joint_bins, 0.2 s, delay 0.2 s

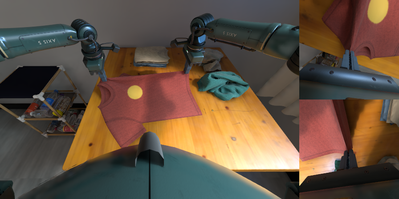R joints 94 27 -101 66 -86 78 -58, 604 -180 831, 11 1 -99, 99 12 11, 4. L joints 96 38 -102 84 -89 78 -37, 549 209 830, 10 0 -100, -99 -13 -10, 3. Torso joints 279. Base. Head 0 50. Camera 107 0 1202, 64 0 -77, 0 -100 0

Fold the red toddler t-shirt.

138 129 131 133 126 131 135 9 139 128 130 128 127 131 126 8 127 128 128 128 128 128
